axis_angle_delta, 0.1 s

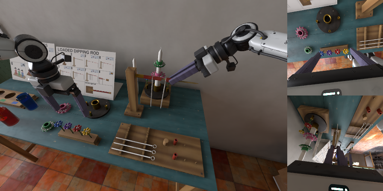R 587 -13 255, 0 70 -71, -100 1 0, 15. L 395 383 170, 0 0 -100, 0 -100 0, 128. Base. Camera 151 18 553, 71 16 -68, 22 -98 0

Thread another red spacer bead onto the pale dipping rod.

right position: 0.0 1.3 0.0; rotation: 0.56 -0.43 -0.71 0.3; gripper: 0.0
left position: 0.0 0.0 0.0
base: 0.0 0.0 0.0
